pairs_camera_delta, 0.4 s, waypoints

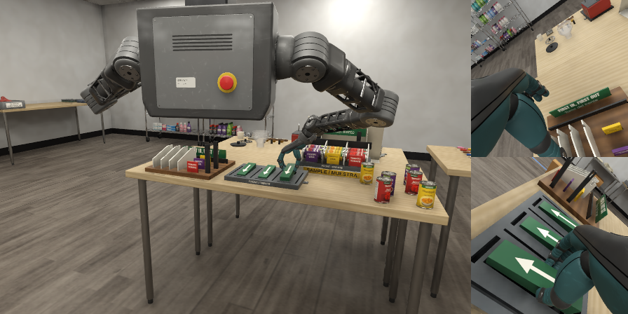R 241 51 1388, 2 96 27, -94 -8 33, 34, tips 16 24 124, 21 73 126, 4 74 125, -12 73 122. L -231 -259 1460, 0 97 24, -21 23 -95, 96, tips 15 12 123, 21 -106 124, 4 -106 125, -13 -107 122. Base. Camera 431, 0 -97 -24

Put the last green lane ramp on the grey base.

R: position x=+0 y=+9 z=+0 rotation rx=-0.7 ry=-0.1 rz=+0.4 grip=-15 thumb thumb_x=-1 thumb_y=+23 thumb_z=-7 index index_x=+0 index_y=-13 index_z=-3 middle middle_x=+0 middle_y=-5 middle_z=-1 ring ring_x=+0 ring_y=-5 ring_z=-1 | L: position x=+0 y=+0 z=+0
